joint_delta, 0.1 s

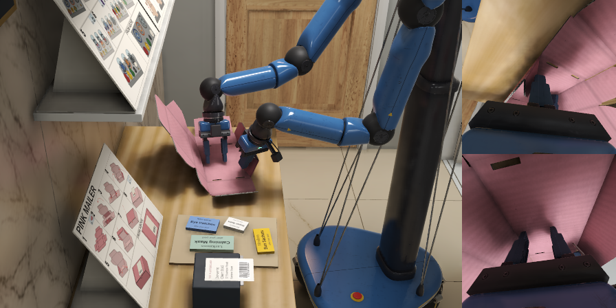R joints -17 30 59 22 -84 -77, 585 20 19, -1 38 -93, -100 -3 0, 45. L joints -8 4 100 17 -86 -56, 507 87 38, 26 -33 -91, 90 43 10, 0. Torso joints 715. Base. Camera 795 1629 1061, -13 -83 -53, -99 15 1

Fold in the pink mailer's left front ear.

R499504474500518490501 L511507492506496490500 B500500500
